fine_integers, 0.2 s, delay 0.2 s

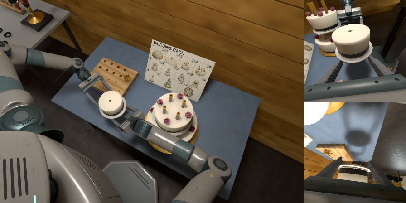R 367 249 174, 0 80 -60, -100 0 0, 101. L 366 377 176, 0 -80 -60, -100 0 0, 101. Base. Camera 231 -172 1116, 30 33 -90, 69 -72 -3
36743,24900,17392,-16657,16674,8314,10119,36636,37662,17586,16608,-16609,8325,10071,0,0,0

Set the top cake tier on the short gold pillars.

36879,25046,20022,-15860,15847,9084,9904,36876,36845,19951,15838,-15839,9130,9956,3,-10,0
